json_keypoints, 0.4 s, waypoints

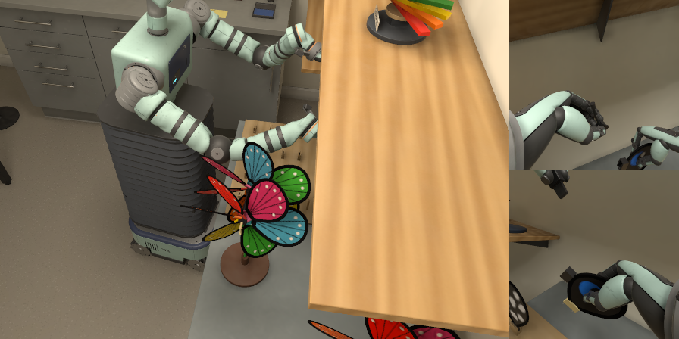R 678 -22 1010, 2 60 -80, 94 25 22, 0, tips 13 34 104, 20 43 106, 5 44 104. L 639 41 1157, 42 -48 -77, -91 -25 -34, 5, tips 13 -30 104, 20 -48 105, 5 -47 105. Base. Camera 655 -1115 1994, -16 64 -75, 96 27 3
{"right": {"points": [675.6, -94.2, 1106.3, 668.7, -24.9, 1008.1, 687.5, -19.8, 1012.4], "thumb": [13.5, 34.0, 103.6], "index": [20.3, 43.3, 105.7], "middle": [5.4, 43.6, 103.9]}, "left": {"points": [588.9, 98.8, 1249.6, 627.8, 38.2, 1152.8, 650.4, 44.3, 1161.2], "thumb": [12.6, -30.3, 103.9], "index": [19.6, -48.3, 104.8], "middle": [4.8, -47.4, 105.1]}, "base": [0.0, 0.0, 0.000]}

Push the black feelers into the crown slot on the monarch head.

{"right": {"points": [690.8, -118.6, 1119.2, 680.5, -26.3, 1042.6, 699.2, -21.2, 1049.0], "thumb": [23.0, 80.9, 60.8], "index": [10.7, 14.3, 86.3], "middle": [2.4, 20.4, 85.2]}, "left": {"points": [592.5, 94.1, 1242.5, 633.6, 34.0, 1146.6, 651.8, 38.9, 1153.4], "thumb": [13.2, -38.2, 101.3], "index": [19.5, -45.5, 103.6], "middle": [4.6, -42.8, 103.1]}, "base": [0.1, 0.0, 0.000]}
